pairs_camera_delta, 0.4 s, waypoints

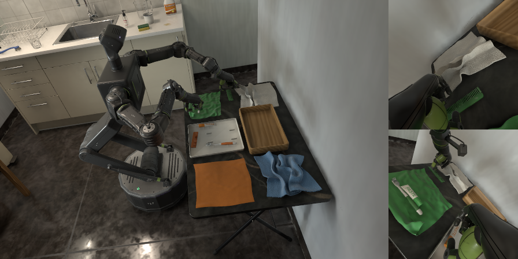R 4 -107 1522, 15 74 66, 93 -32 15, 15, tips 17 26 107, 17 68 108, 7 43 74, -10 40 66, -21 39 60. L 217 -248 1724, 15 73 67, -99 14 6, 23, tips 16 -21 106, 17 -73 108, 6 -43 74, -10 -40 66, -22 -39 60. Base. Camera 1029, -15 -73 -66

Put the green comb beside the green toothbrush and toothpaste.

R: position x=-1 y=+1 z=-2 rotation rx=+0.1 ry=-0.1 rz=+0.0 grip=+1 thumb thumb_x=+0 thumb_y=+0 thumb_z=+0 index index_x=+0 index_y=+0 index_z=+0 middle middle_x=+0 middle_y=+0 middle_z=+0 ring ring_x=+0 ring_y=+0 ring_z=+0 little little_x=+0 little_y=+0 little_z=+0 | L: position x=+4 y=+15 z=+14 rotation rx=+0.0 ry=-0.1 rz=+0.0 grip=+1 thumb thumb_x=+0 thumb_y=+1 thumb_z=+0 index index_x=+0 index_y=+0 index_z=+0 middle middle_x=+0 middle_y=+0 middle_z=+0 ring ring_x=+0 ring_y=+0 ring_z=+0 little little_x=+0 little_y=+0 little_z=+0 | base forward=+0 left=+0 turn_left=+0.0
